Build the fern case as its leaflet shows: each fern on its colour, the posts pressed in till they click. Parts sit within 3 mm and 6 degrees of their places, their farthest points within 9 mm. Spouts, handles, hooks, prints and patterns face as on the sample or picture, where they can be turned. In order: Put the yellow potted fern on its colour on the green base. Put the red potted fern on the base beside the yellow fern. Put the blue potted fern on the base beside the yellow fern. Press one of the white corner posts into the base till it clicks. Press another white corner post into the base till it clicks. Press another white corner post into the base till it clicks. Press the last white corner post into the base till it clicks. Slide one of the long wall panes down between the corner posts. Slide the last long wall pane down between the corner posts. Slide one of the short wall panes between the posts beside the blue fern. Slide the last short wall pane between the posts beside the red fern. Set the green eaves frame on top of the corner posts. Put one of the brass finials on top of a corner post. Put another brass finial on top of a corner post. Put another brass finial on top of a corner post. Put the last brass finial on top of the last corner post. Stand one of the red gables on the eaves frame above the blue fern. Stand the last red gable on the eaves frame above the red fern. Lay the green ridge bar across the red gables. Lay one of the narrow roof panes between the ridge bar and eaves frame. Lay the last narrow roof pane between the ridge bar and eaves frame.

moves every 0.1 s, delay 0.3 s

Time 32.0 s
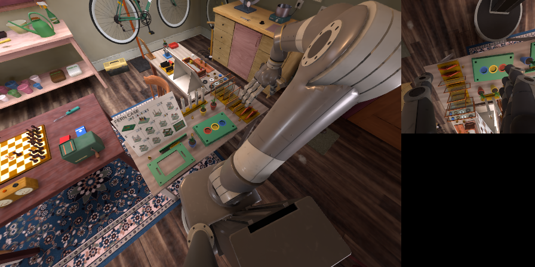C559 R575631385500600500407500464152t500408676i530590678m500590678r470590678e551530295 E479558

hold
R500497500
R500491500e500491500
R500483500e500482500
R500477500e500478500
R500474500e499478499
R500476500e499479499
R500479500e500480500
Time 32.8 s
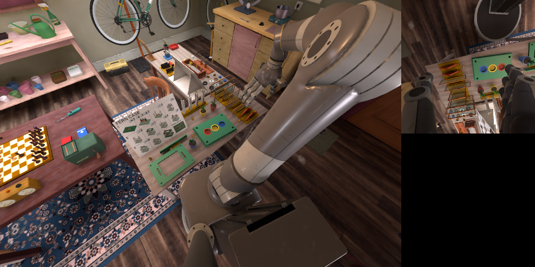C559 R576631385500600500407500464152t500408676i530590678m500590678r470590678e550531295 E479558

R500481500e500480500
R500481500e500480500
R499485500e501481501
R500492500e502486501
R500498500
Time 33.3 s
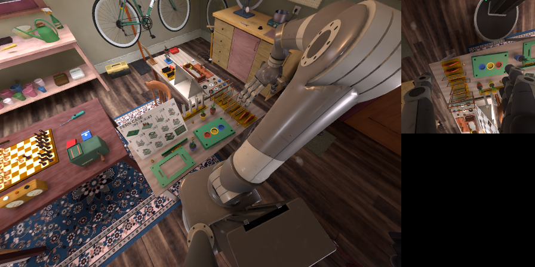C559 R576629385500600500407500464152t500408676i530590678m500590678r470590678e550531295 E479558

hold
hold
hold
hold
B500500498
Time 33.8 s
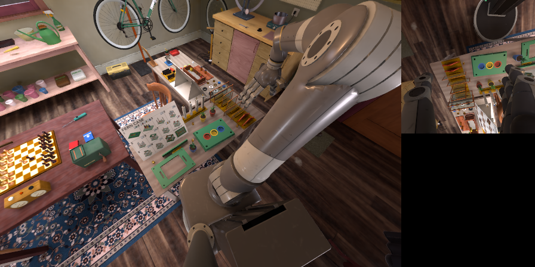C559 R575631385500600500407500464152t500408676i530590678m500590678r470590678e551530295 E479558

B500500492
B500500484
B500500476
R501500500 B500500470
B500500463
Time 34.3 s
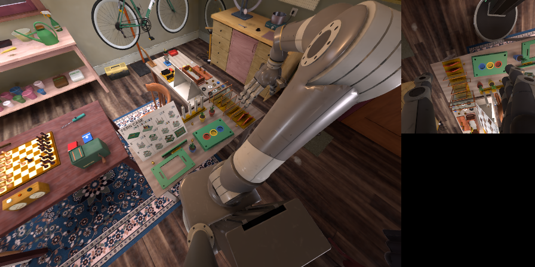C559 R575631385500600500407500464152t500408676i530590678m500590678r470590678e550530295 E479558

B500500456
R501499499 B500500450
B500500445
B500500440
R500500500 B500500435
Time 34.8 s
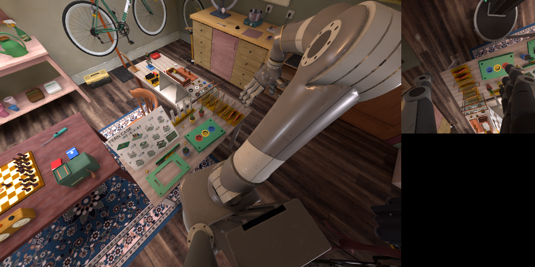C559 R576631385500600500407500464152t500408676i530590678m500590678r470590678e550530296 E479558

B500500430
R501500500 B500500426
B500500424
B500500422
B500500420
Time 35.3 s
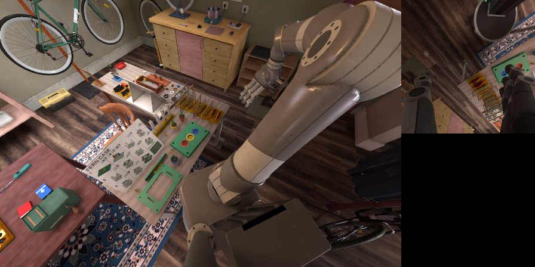C559 R576631385500600500407500464152t500408676i530590678m500590678r470590678e549530296 E479558

B500500418
B500500417
B500500418
B500500419
B500500420
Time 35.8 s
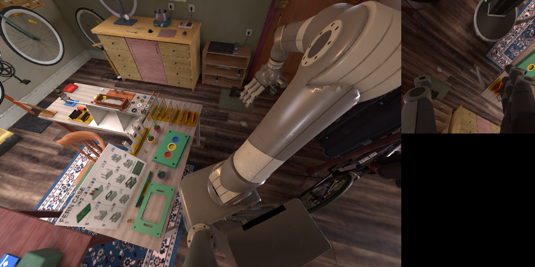C559 R576631385500600500407500464152t500408676i530590678m500590678r470590678e549530296 E479558

B500500422
B500500425
B500500428
B500500432
B500500437
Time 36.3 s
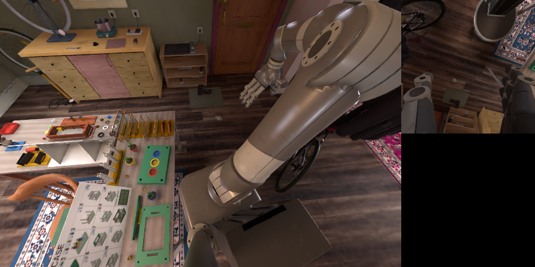C559 R576631385500600500407500464152t500408676i530590678m500590678r470590678e550530296 E479558

B500500443
R499500500 B500500448
B500500454
B500500460
B500500467
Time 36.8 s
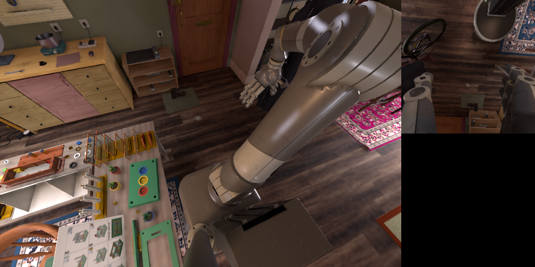C559 R576631385500600500407500464152t500408676i530590678m500590678r470590678e550530296 E479558

R499500500 B500500474
B500500481
B500500488
R499500500
B506500500
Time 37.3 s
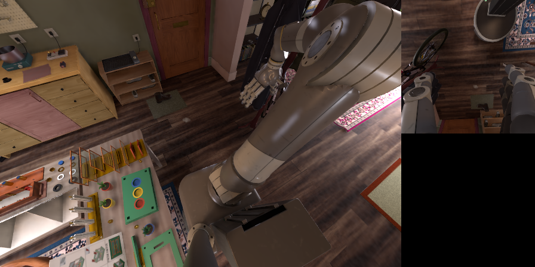C559 R576631385500600500407500464152t500408676i530590678m500590678r470590678e550530295 E479558

B516500501
B528500500
B538500500
R499500502 B547500500
B554500500
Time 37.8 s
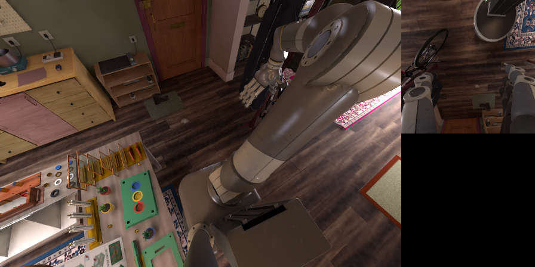C559 R575631385500600500407500464152t500408676i530590678m500590678r470590678e551530294 E479559

B560500500
B564500500
B565500499
B564500499
B561500500
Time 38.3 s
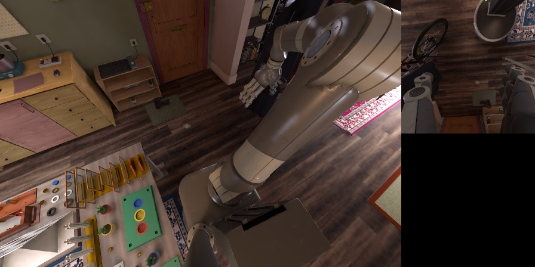C559 R575631385500600500407500464152t500408676i530590678m500590678r470590678e552530292 E479558

B557500500
B550500500
B541500500
B531500500
B521500500
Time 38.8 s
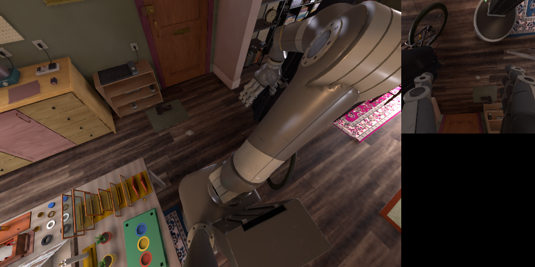C559 R575631385500600500407500464152t500408676i530590678m500590678r470590678e552530292 E479558

B510500500
B502500503
B499500510
B499500519
B500500528
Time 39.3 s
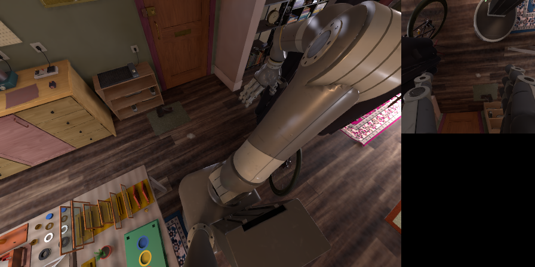C559 R575631385500600500407500464152t500408676i530590678m500590678r470590678e551530295 E479558

B500500536
R499500500 B500500543
B500500549
B500500556
B500500562
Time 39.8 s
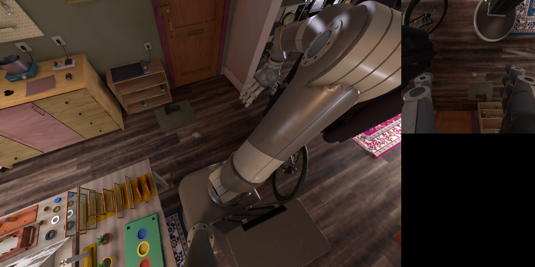C559 R575631385500600500407500464152t500408676i530590678m500590678r470590678e551530295 E479558

R499500500 B500500567
B500500572
B500500576
B500500578
B500500579
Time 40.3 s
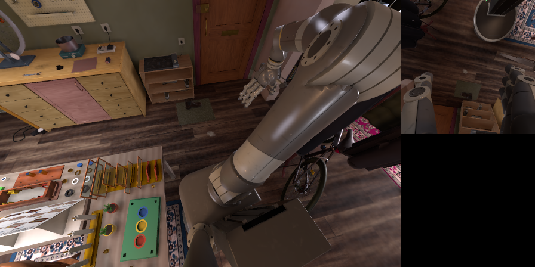C559 R575631385500600500407500464152t500408676i530590678m500590678r470590678e551530295 E479558

B500500581
B500500581
B500500580
B500500578
B500500575
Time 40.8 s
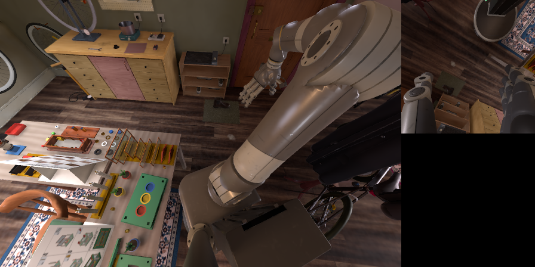C559 R575631385500600500407500464152t500408676i530590678m500590678r470590678e552530295 E479558

B500500572
B500500567
B500500562
B500500557
B500500551
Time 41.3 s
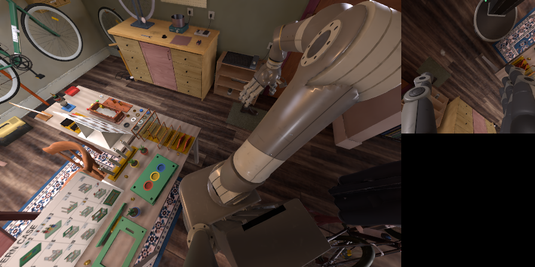C559 R575631385500600500407500464152t500408676i530590678m500590678r470590678e551530295 E479558

B500500543
B500500535
B500500527
R501500499 B500500520
B500500511
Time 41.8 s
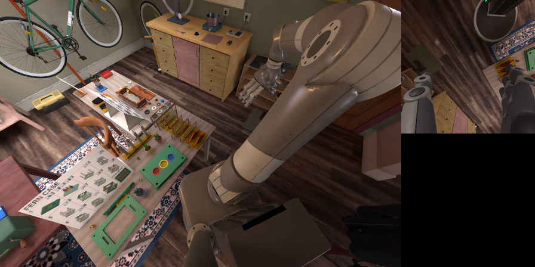C559 R575631385500600500407500464152t500408676i530590678m500590678r470590678e551530295 E479558

R501499500
R501500500
hold
R500500500
hold
